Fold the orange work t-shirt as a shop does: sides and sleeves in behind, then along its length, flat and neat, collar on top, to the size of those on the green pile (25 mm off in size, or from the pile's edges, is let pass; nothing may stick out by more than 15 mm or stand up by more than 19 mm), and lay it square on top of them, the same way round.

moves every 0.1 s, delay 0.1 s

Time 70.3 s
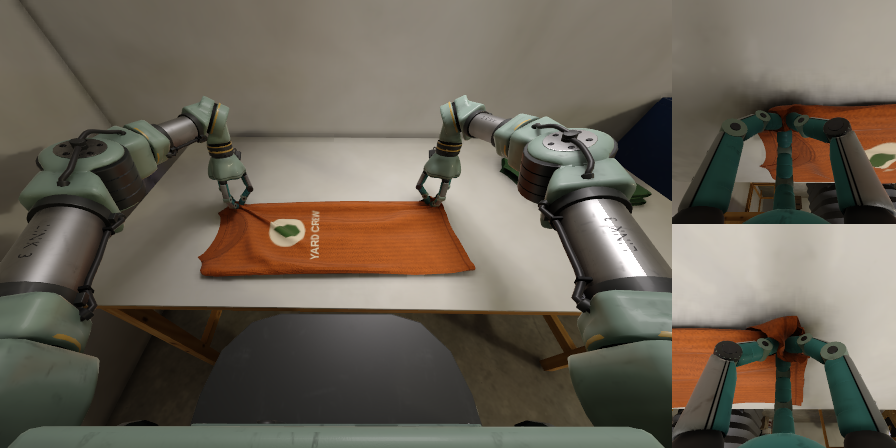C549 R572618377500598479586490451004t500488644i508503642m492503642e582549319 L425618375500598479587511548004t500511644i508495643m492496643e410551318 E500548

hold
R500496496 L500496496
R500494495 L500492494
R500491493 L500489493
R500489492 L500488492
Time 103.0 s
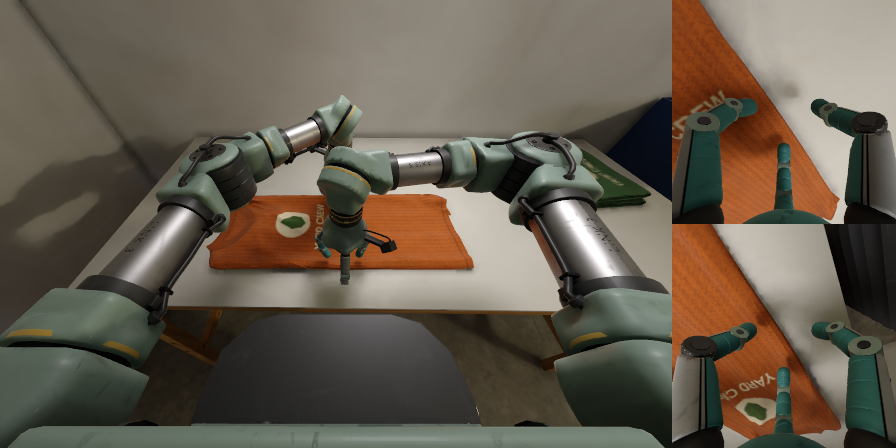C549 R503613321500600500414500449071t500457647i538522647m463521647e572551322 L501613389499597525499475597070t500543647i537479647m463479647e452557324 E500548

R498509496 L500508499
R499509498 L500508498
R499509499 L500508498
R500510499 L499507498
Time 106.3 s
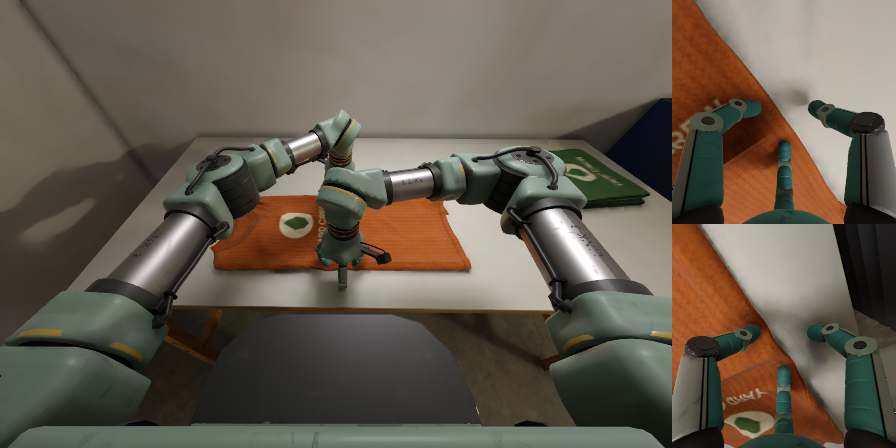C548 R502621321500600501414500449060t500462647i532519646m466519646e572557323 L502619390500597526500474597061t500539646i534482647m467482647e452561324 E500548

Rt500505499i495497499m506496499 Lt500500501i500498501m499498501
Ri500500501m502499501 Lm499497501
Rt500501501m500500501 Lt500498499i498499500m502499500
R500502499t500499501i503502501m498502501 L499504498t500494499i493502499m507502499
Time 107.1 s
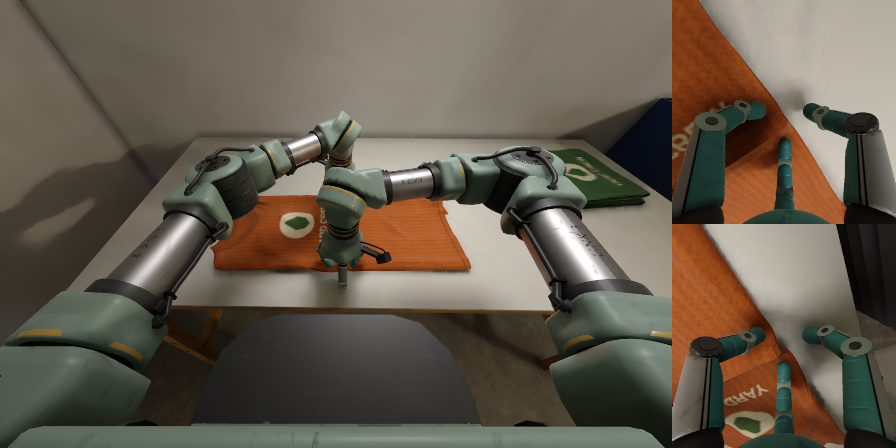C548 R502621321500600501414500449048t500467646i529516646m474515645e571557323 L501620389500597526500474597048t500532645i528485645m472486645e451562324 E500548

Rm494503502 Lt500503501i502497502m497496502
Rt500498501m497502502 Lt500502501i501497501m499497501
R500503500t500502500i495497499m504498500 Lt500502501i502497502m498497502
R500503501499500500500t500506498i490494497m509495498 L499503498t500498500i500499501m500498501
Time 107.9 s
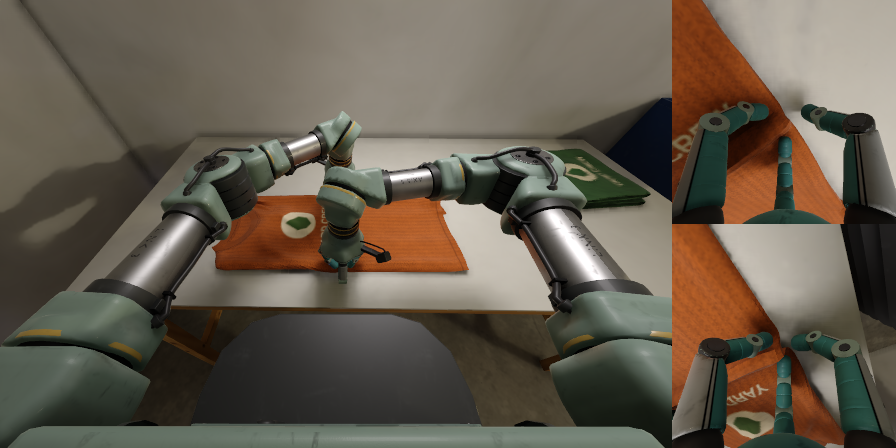C549 R502621321500600500414500450020t500478643i514508641m486508641e572557322 L501620389500597526500474597044t500531646i526487646m474487645e451562324 E500548

R499500499t500499502i504502503m497502503 Lt500498500i496500500m504500500
Rt500498502i505503503m496502503 Lt500501500i501497501m498497501
Rt500498502m496502502 Lt500498499i498499500m502499500
Rt500496502i505503502m494503502 Lt500495499i494502499m506501499
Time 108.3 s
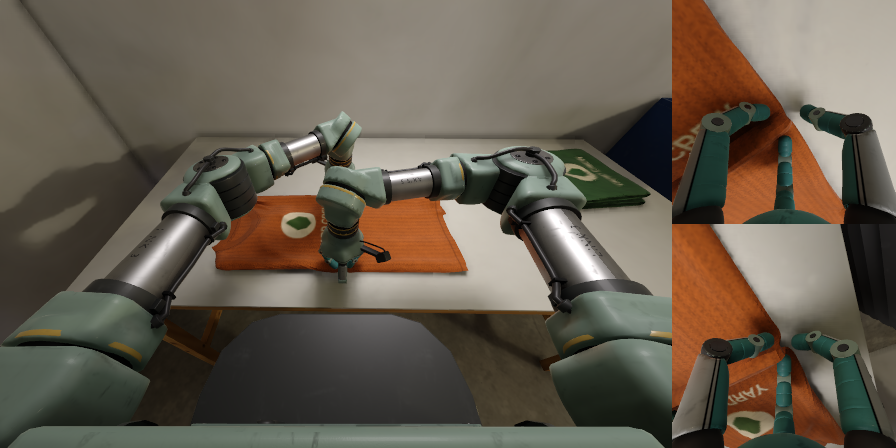C549 R502621322500600500414500450023t500478644i517510644m485509644e571557322 L501620388500597526500474597041t500530646i525487646m475487645e451562324 E500548

R500501500t500494502i507504502m492505503 L499503498t500499500i499499500m501499500
Rt500493502i507504502m491505503 Lt500497499i495501499m505501499
Rt500492503m492505503 Lt500503501i503496502m497497502
Rt500492503m492505503 Lm496496502
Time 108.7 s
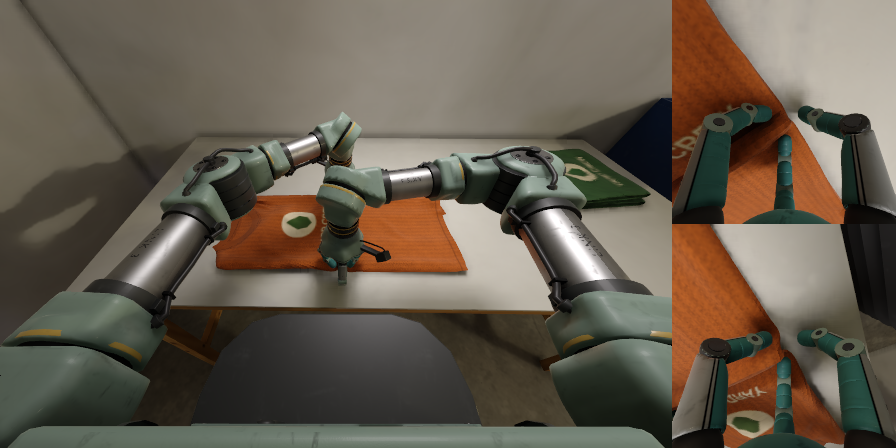C549 R502621322500600500414500449034t500476645i523514646m480512645e571557323 L501620388500597526500474597035t500526645i522489645m478488645e451562324 E500548

Rt500495502i500499500m494504502 Lt500501500i500498501m499498501
Rt500495502i499499500m494503502 Lt500495499i495501499m504501499
R500503500t500500501i497498499m501499500 L499503498t500499500i500498501m499498501
R500503501t500506498i491495496m509495497 Lt500495499i493502499m506502499
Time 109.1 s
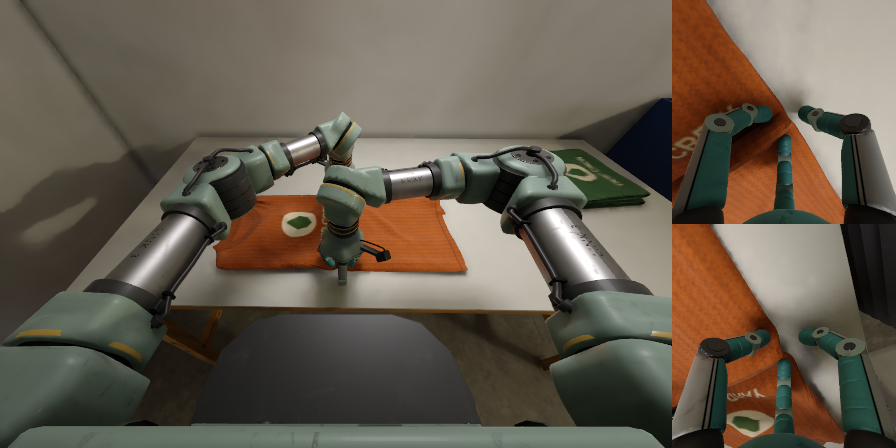C549 R502621322500600500414500449038t500474646i524514646m477513646e572557323 L501620388500597526500474597034t500526646i521489645m478489645e451562324 E500548

Rt500512496i485491493m515491494 L499502498t500500501i501498502m500499502
Rt500512496i486492494m515491494 Lt500497499i496501499m504501499
Rt500507498i492496497m508495497 L499502498t500501501i502497502m498498502
Rt500502500i499500501m502499500
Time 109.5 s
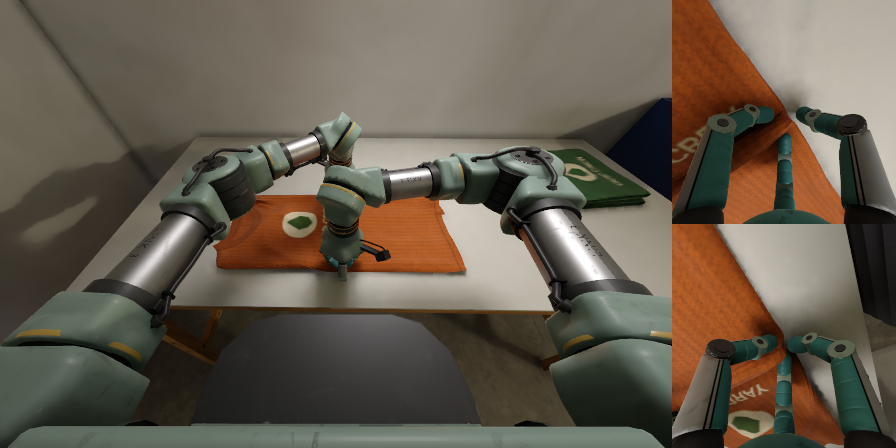C549 R502621322500600500414500450011t500484643i510506640m489506641e571557322 L501620388500597526500474597030t500524645i520490645m480490645e450562324 E500548

Rt500500501i503502503m499500501 Lt500501501i500498501m500498501
R500500499t500497502i506503504m496502503 Lt500495498i494502498m505502498
Rt500494503i509505504m492504504 L499503498t500499499i499499500m501499500
Rt500493503i509505504m491505504 Lt500495499i494502499m505502499
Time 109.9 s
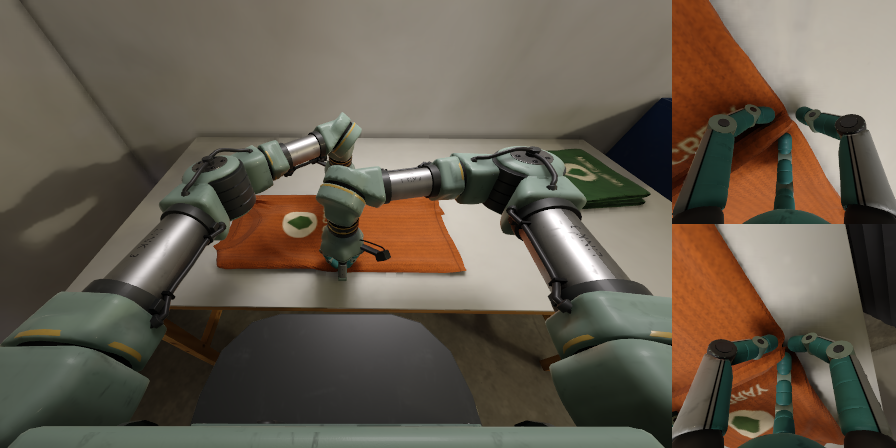C549 R502621322500600500414500449015t500483644i513507643m488507643e571557322 L501620388500597526500474597027t500523645i518491645m481490644e450562324 E500548

Ri505503503 Lt500502501i502497502m498497502
R500501500t500494503m494503503 L499502498t500496499i495501499m505501499
Rt500498502i498499499m500500501 Lt500501501i502497502m499498502
Rt500502500i493496497m505497499 L499502498t500497500i497500500m503500500
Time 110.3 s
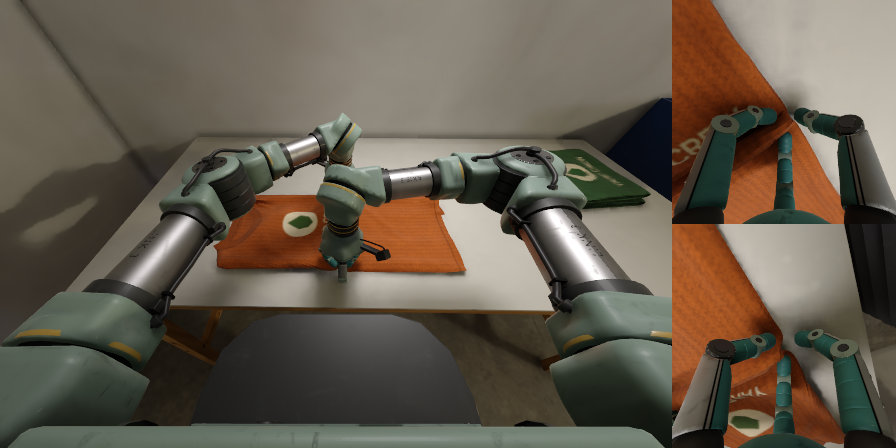C549 R502621322500600500414500449025t500480645i520511647m483510645e572557323 L501621388500597526500474597024t500521645i517492645m482491644e450562324 E500548

R500502500t500503499 Lt500501501i502497502m498497502
Rt500501500i496498499 Lt500499500i498499500m502499500
Ri500500501m500499500 Lt500496498i493502498m506502498
Rt500500501i499500500m501499500 Lt500494498i492503497m508503498
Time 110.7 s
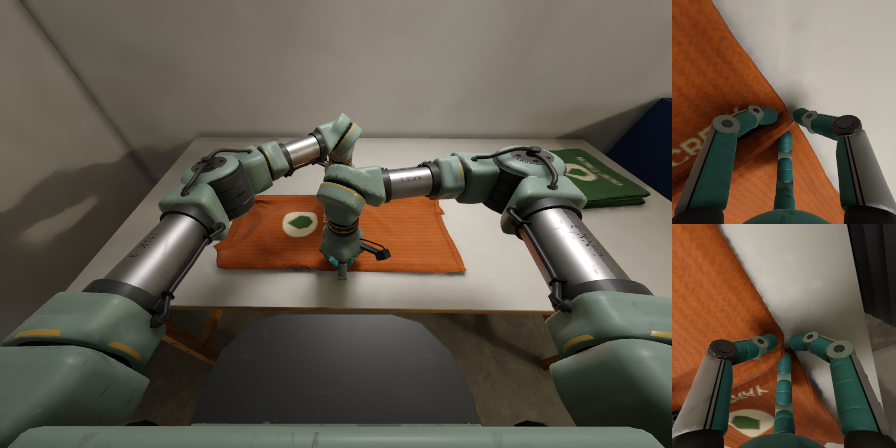C549 R502621323500600500414500450016t500483644i514508644m487508644e571557322 L501620387500597526500474597023t500520646i517492645m483492645e450562324 E500548

Rt500501501 Lt500492497i489504495m510504496
Rt500502500i497498499m503498499 L499501498t500492497i489505495m511505495
R500502500t500506498i493495496m507495496 Lt500492496i488505494m512505494
Rt500506498i492495496m508495496 Lt500495498i491504496m509504496
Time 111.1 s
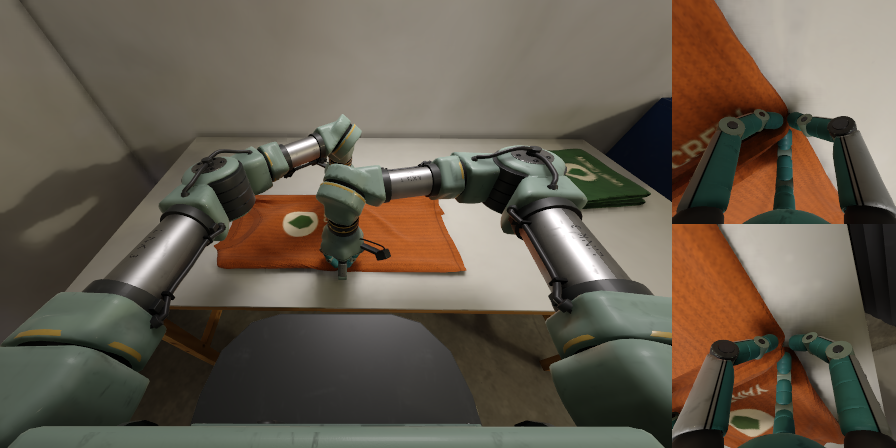C549 R502621323500600500414500450013t500484645i512507644m488507644e571557322 L501621387500597526500474597007t500513643i509496642m489495642e450562324 E500548

Rt500504499i495497498m506497498 L499499498t500497500i493502498m506502498
R499501499t500502500i499500500m503498499 Lt500498500i495501499m505501499
Rt500504499i497498499m505496498 Lt500495498i491504496m509504496
R499501500 L499500498i492504496m509503496
Rt500509496i491495495m511493494 Lt500492496i488505494m512505494
R499501500t500509496i491495495 L499500498
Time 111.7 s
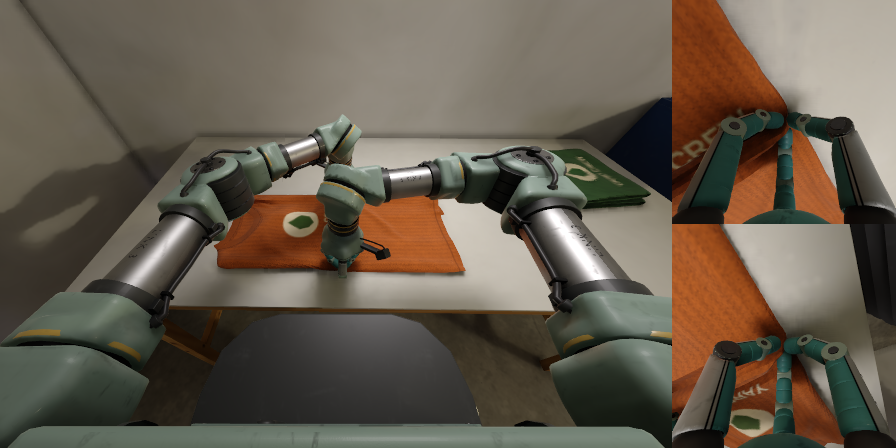C549 R502621323500600500414500450005t500487644i508504642m491505643e571557322 L501621387500597526500474597007t500512644i509496643m490496643e449562324 E500548

hold
Rt500510495i490495494m512492492 L499500498t500490495i486507492m514506492
R499501500t500513494i487493492m515490490 Lt500487493i482509488m518508488
Rt500515492i484491489m518489487 L499500498t500485492i479510486m520510487
Rt500517491i482490487m521487485 L500500498t500484491i478511484m522510485
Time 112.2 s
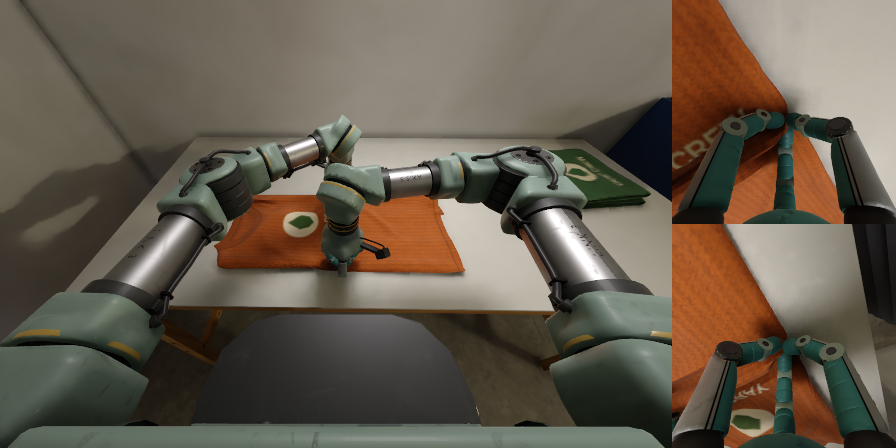C549 R502621323500600500414500450002t500489644i506503642m492505643e571557322 L501621386500597526500474597005t500511644i509497643m491497643e449562324 E500548

R500501500t500517490i482489486m521486484
L500500498t500483490i477511484
Rt500517490i481489485
hold
hold
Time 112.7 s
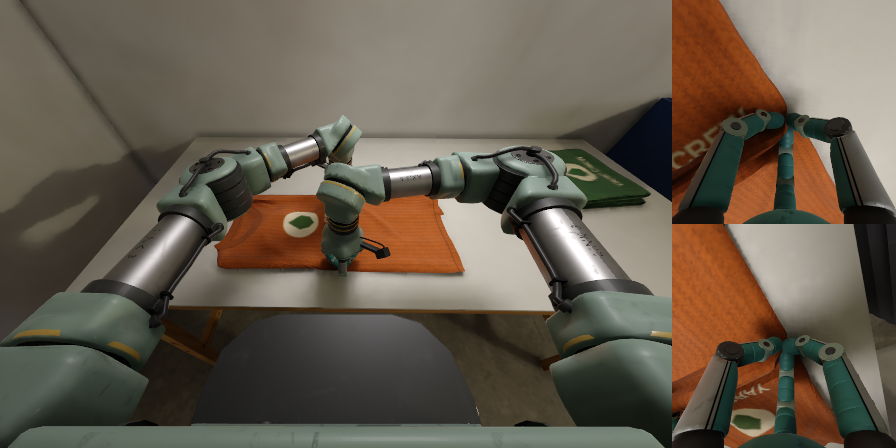C549 R502621324500600500414500450000t500489644i506503642m496506642e572557322 L501621386499597526500474597004t500511644i509496643m491498643e449563324 E500548

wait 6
R499497499 L499497499
R499494499 L499493498
R499490499 L500489498
R500486499 L500485498i477512483
R500483499t500518490 L500482499
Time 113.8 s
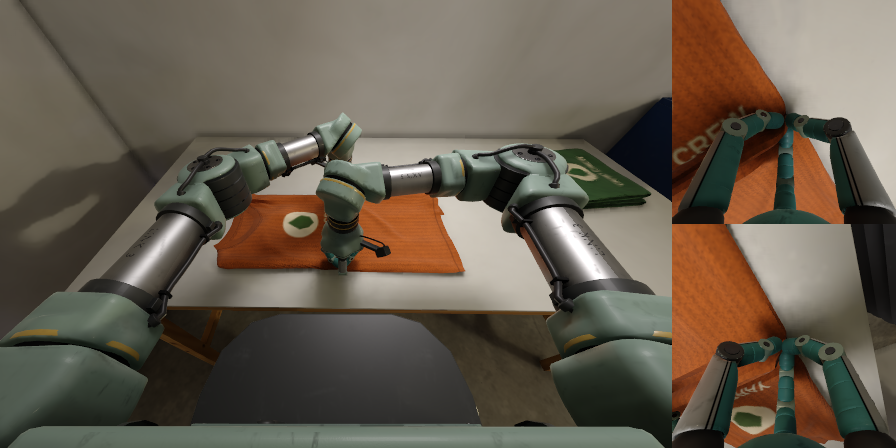C549 R502620323500600500414500450000t500489644i506502642m496506642e572556322 L501619386499597526500474597004t500510644i509496643m491498643e448562324 E500548

R500481498 L500481499
R500480499 L500480499
R500480499m518485484 L500480498
R500481499 L499480498
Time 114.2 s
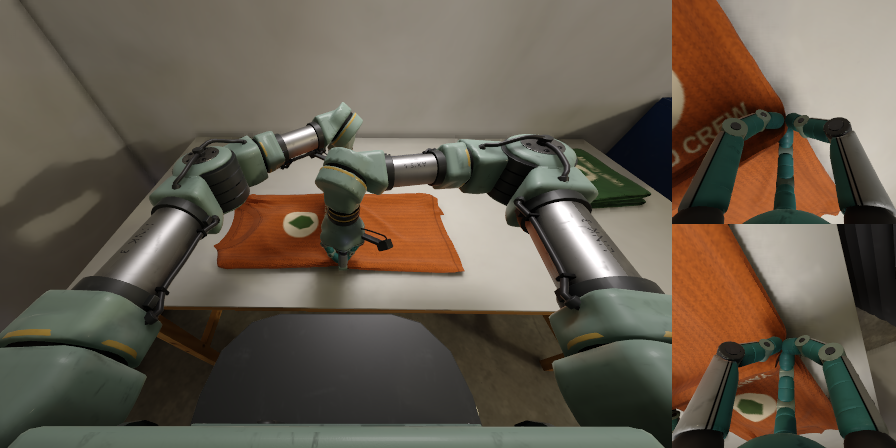C549 R502614323500600500414500449000t500490644i506503642m496507642e572552322 L501614386500597526500474597004t500510644i509496643m491498643e448558324 E500548

R500481499 L499480499
R499481499 L499482499
R499483499 L499482499
R499485499 L500485498
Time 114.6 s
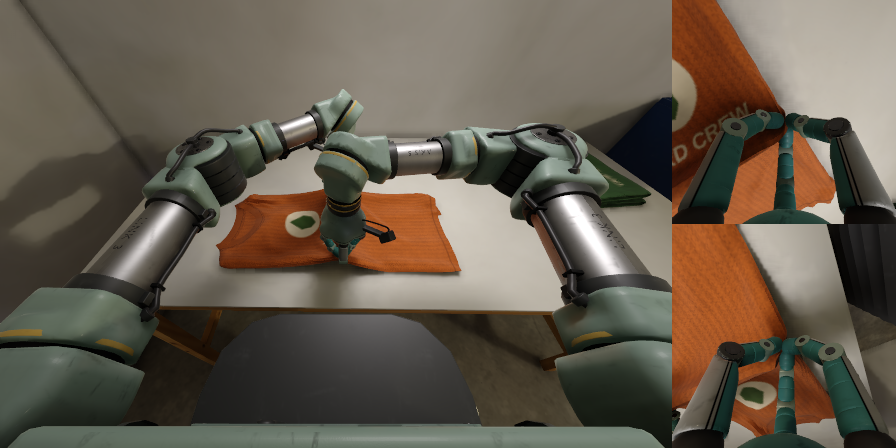C549 R502608323500600500414500449000t500490644i506503642m496507642e572548322 L501608386500597526500474597004t500510644i509496643m491498643e448554324 E500548

R500487499 L500487498
R500491499 L500491499
L500494499
hold
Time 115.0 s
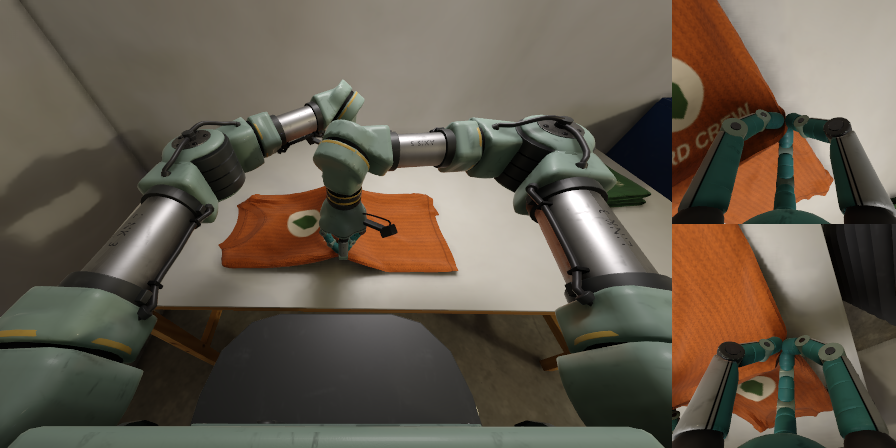C549 R502604323500600500414500449000t500490644i506503642m496507642e572545322 L501604386500597526500474597004t500510644i509496643m491498643e448551324 E500548

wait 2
R500495499 L499495498
R500491499501500501500 L499491498
R500487498 L499487498
R500484498501500501500 L499484498501500500500
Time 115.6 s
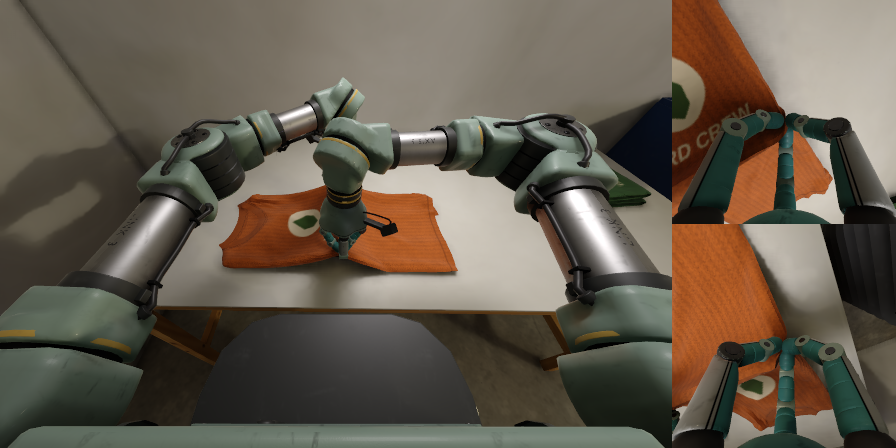C549 R502603323500600500414500449000t500490644i506503642m496507642e572545322 L501603386500597526500474597004t500510644i509496643m491498643e448550324 E500548

R500483498501500501500 L500482499
R500481499502500501500 L500480499
R499480499502500502500 L500480499501500500500
R499478499502500502500 L500478498
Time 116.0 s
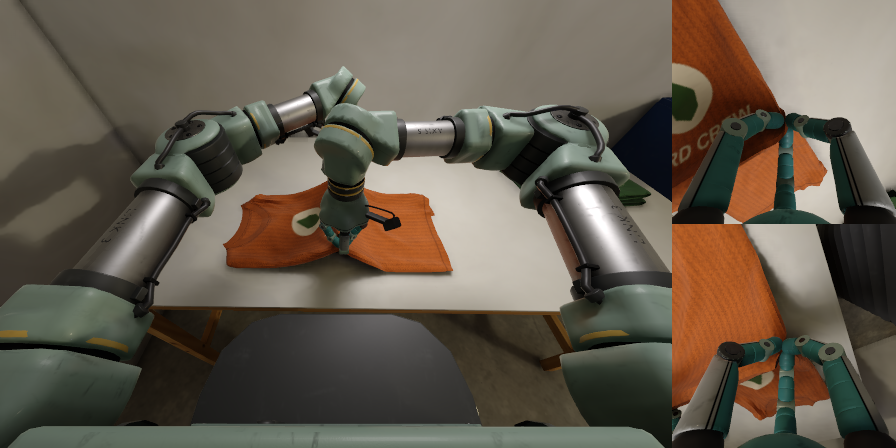C549 R502598323498600501414499449000t500490644i506503642m496507642e573541321 L501598386499596527500473596004t500510644i509496643m491498643e448547324 E500548

R500477498502500502500 L499477498501500500500
R500477498 L499476498501500500500
R500476498502500502500 L499476499502500500500
R500476499 L499475499
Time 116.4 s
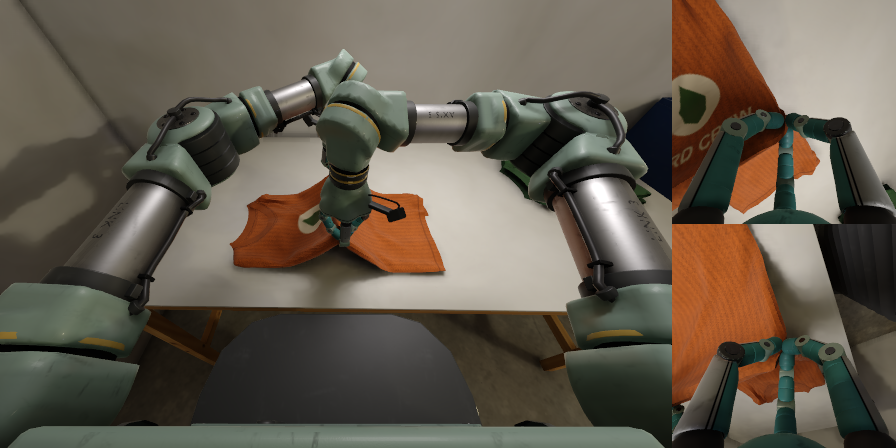C549 R502591323496600504414499449000t500490644i506503642m496507642e574537320 L501591386499596527500473596004t500510644i509496643m491498643e448543324 E500548

R500475499502500502500 L500476498e505491498
R500475499502500502500 L500475498501500500500
R500475499502500502500 L500476498501500500500
R500476499502500502500 L500475498502500500500
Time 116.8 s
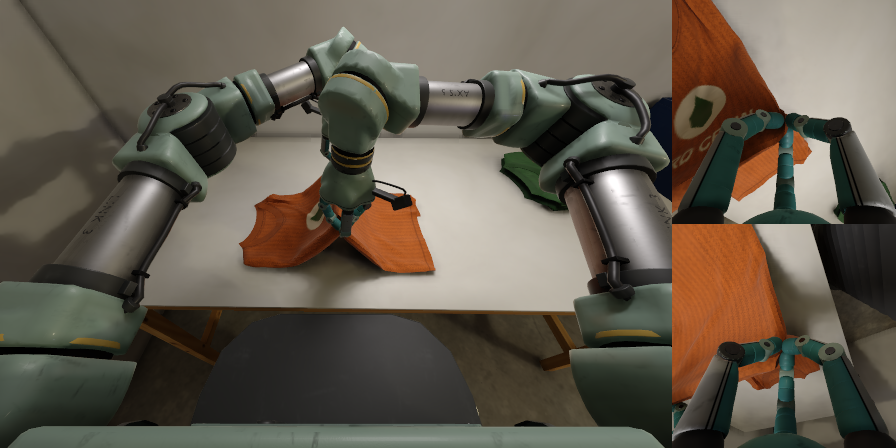C549 R502584323494600506414498449000t500490644i506503642m496507642e575532319 L501584386499596529500471596004t500510644i509496643m491498643e449538323 E500548

R500476498 L500476498
R500477498502500502500 L499477498
R499478498 L499478499501500500500
R499479499502500502500 L499479499
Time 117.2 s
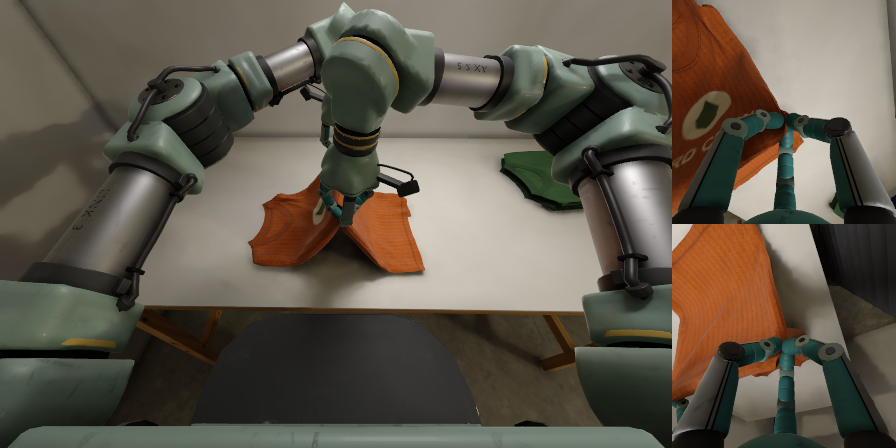C549 R502576323492599508414497449000t500490644i506503642m496507642e576528318 L501576386499595530500470595004t500510644i509496643m491498643e449534322 E500548

R499481499 L500480499501500500500
R500482499 L499482498
R500484499501500501500 L499484498501500500500
R500486498 L499486498
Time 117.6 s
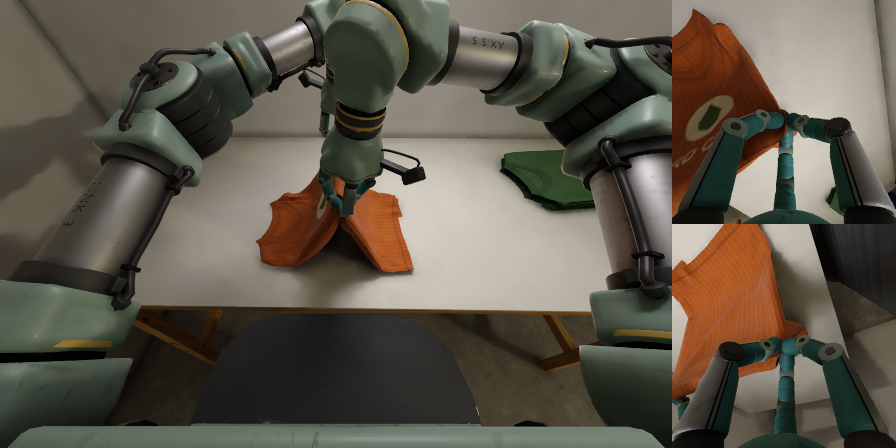C549 R502570324490599509414496449000t500490644i506502642m496507642e576524317 L501570386499595531500469595004t500510644i509496643m491498643e450530321 E500548

R499491498501499501500
hold
R499497499
L499498499
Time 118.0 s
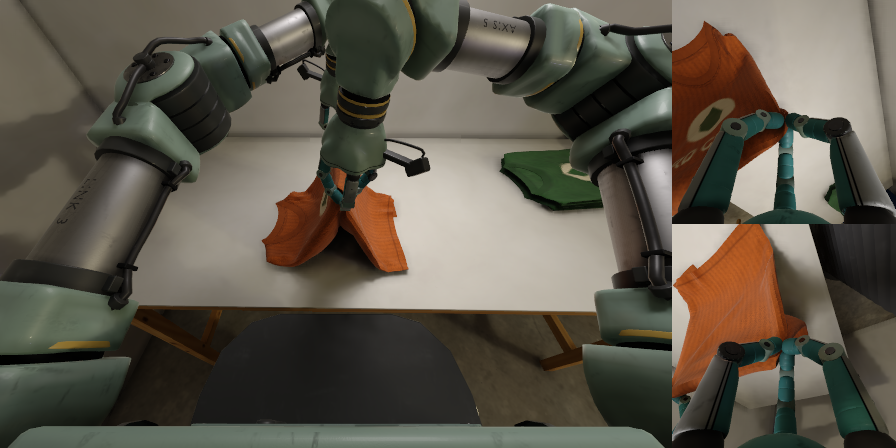C549 R502567323489599510414496449000t500490644i506502642m496507642e576522316 L501567386499595532500468595004t500510644i509496643m491498643e451528321 E500548

hold
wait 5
R500497499 L500496498
R500491499e500492500 L500490498e502495501
R500481499e500483500 L500481498e501486501
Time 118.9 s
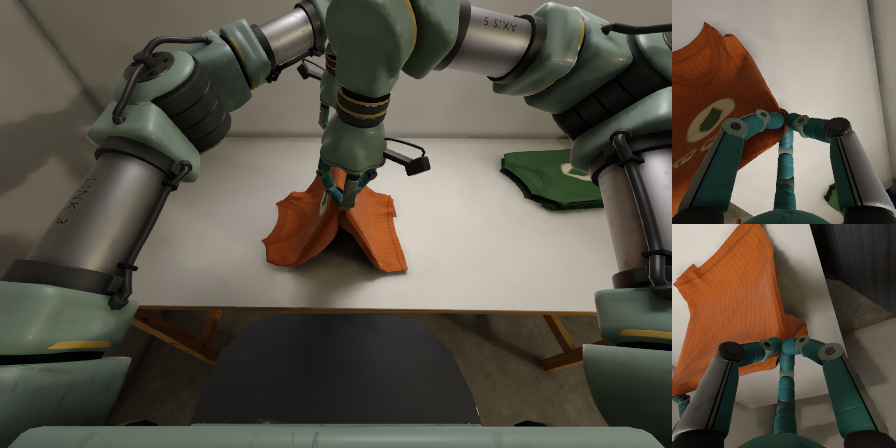C549 R502567324489599510414496448000t500490644i506502642m496507642e576522316 L501566386499595532500468595004t500510644i509496643m491498643e451527321 E500548

R500471498e500474500 L499472498e501476501
R499466498e500470500 L499466498e502471500
R499464498e500468499 L499464498e504469499
R499465499e499469499 L499465499e504469499
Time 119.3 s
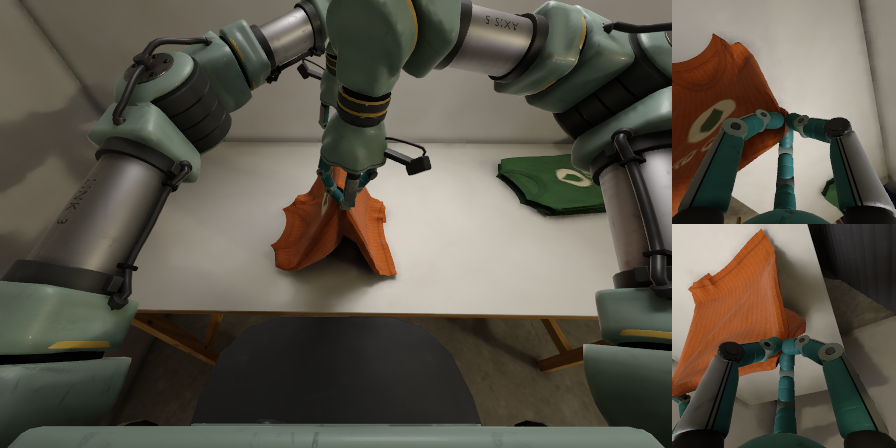C549 R502566323489599510414496449000t500490644i506502642m496507642e576522315 L501566386499595532500468595004t500510644i509496643m491498643e451528321 E500548

R500470499e500472500 L499470499e503472500
R500479499e500480502 L499478498e501479501
L500488498
hold
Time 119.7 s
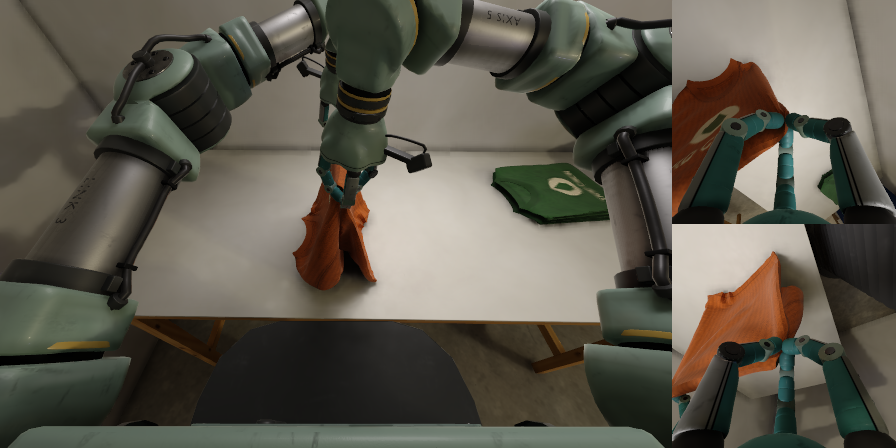C549 R502566323489599510414496449000t500490644i506502642m496507642e576522315 L501566386499595532500468595004t500510644i509496643m491498643e451527321 E500548

hold
hold
hold
hold
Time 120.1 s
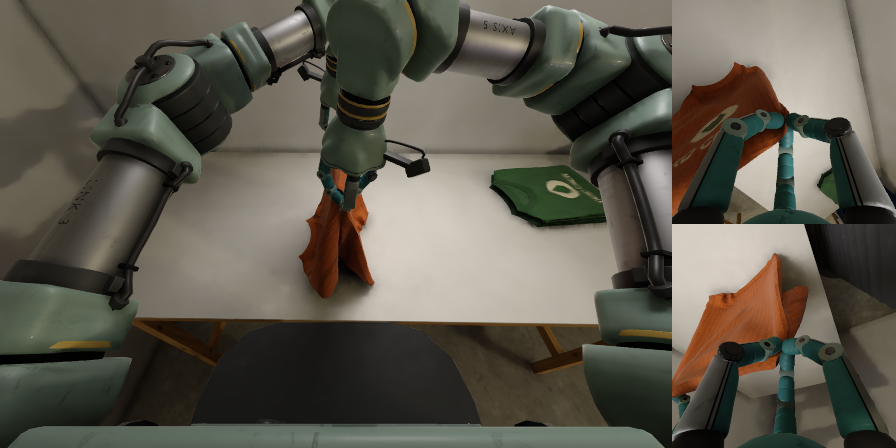C549 R502567323489599510414496449000t500490644i506502642m496507642e576523316 L501567386499595532500468595004t500510644i509496643m491498643e451528321 E500548

hold
hold
hold
hold
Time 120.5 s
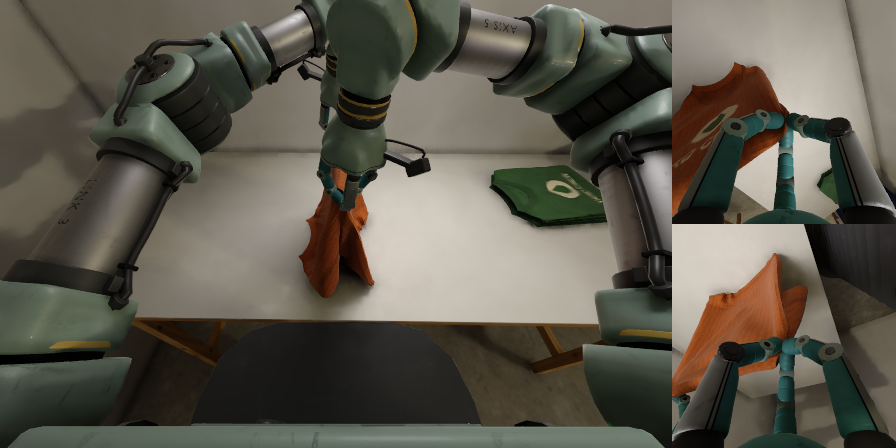C549 R502567323489599510414496449000t500490644i506502642m496507642e576522316 L501567386499595532500468595004t500510644i509496643m491498643e451528321 E500548

hold
hold
hold
hold
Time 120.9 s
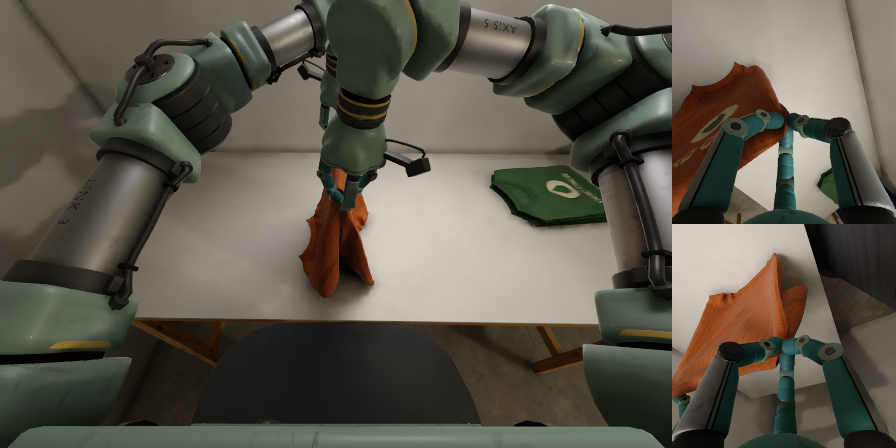C549 R502567323489599510414496449000t500490644i506502642m496507642e576522316 L501567386499595532500468595004t500510644i509496643m491498643e451528321 E500548

hold
hold
hold
hold
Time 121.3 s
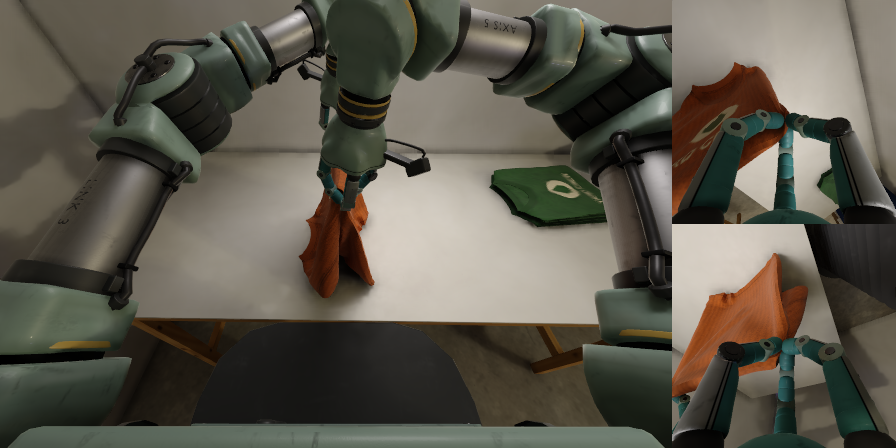C549 R502567323489599510414496449000t500490644i506502642m496507642e576522316 L501567386499595532500468595004t500510644i509496643m491498643e451528321 E500548

hold
hold
hold
hold
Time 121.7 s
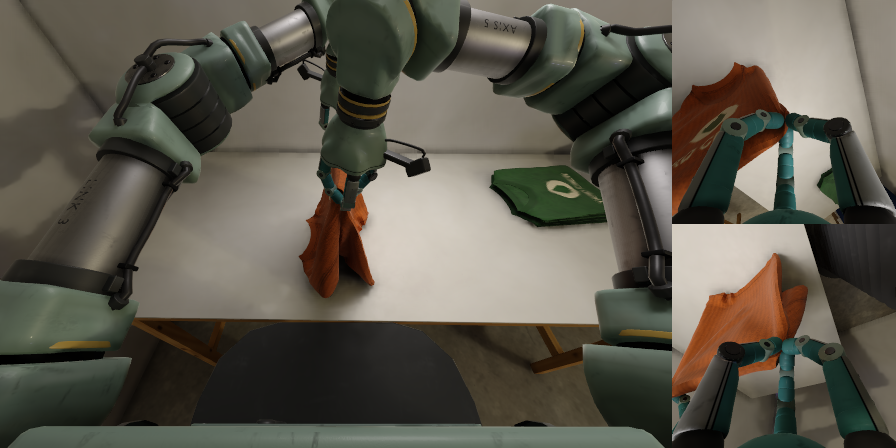C549 R502567323489599510414496449000t500490644i506502642m496507642e576522316 L501567386499595532500468595004t500510644i509496643m491498643e451528321 E500548

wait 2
R499498498
R498498498 L498498498 B500499500
R496498498 L496498498 B501498500
R495499498 L494498497 B501496500
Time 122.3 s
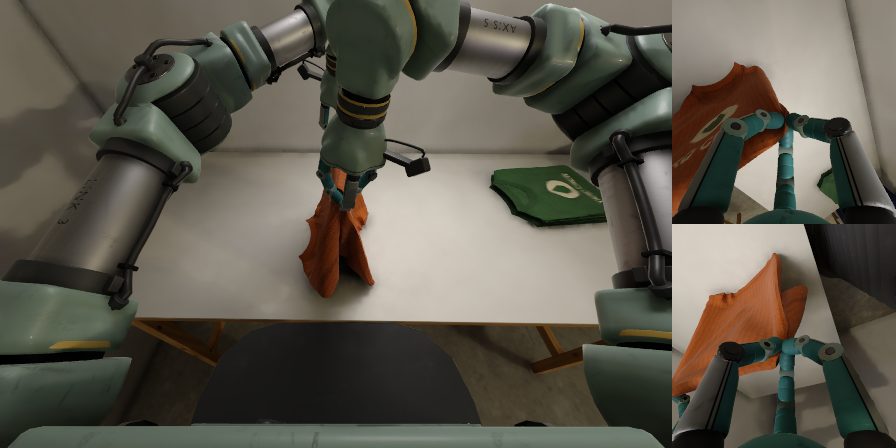C549 R502567323489599510414496448000t500490644i506502642m496507642e576522316 L501567386499595532500468595004t500510644i509496643m491498643e451528321 E500548

R494499498 L493499497 B501495500
R493499497 L492499497 B501493500
R491498496 L491499496 B502492500
R489498496 L489499496 B502491500
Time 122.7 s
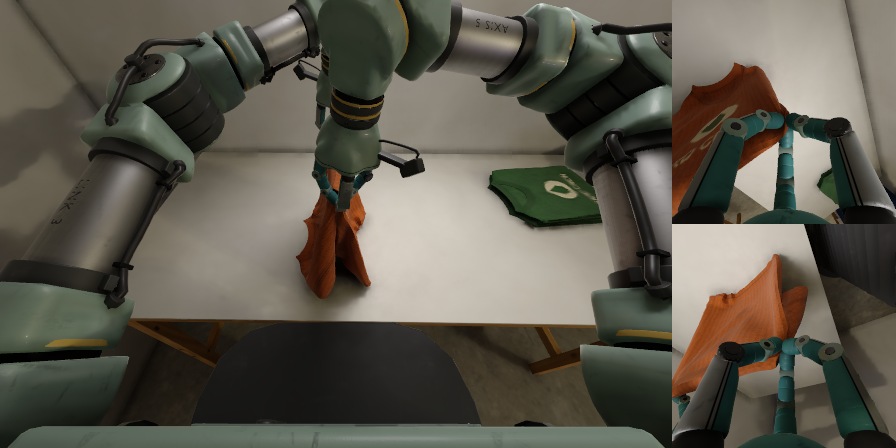C549 R500567323489599510414496448000t500490644i506502642m496507642e574522316 L499567385499595532500468595004t500510644i509496643m491498643e448528321 E500548

R487498497 L488499496 B502490500
R486499496 L485499496 B502489499
R485499495 L485498495 B502488499
R484499495 L483498495 B503487500
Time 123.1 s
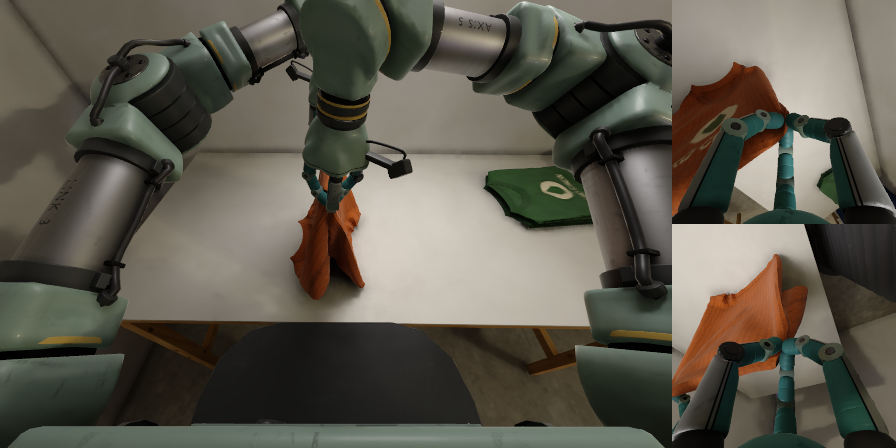C549 R496567322489599510414496449000t500490644i506502642m496507642e570522317 L495567385499595532500468595004t500510644i509496643m491498643e443528321 E500548

R482498495 L482498494 B503486500
R481498495 L481498494 B503485500
R481499495 L481499494 B503484500
R480499494 L480498494 B504484500
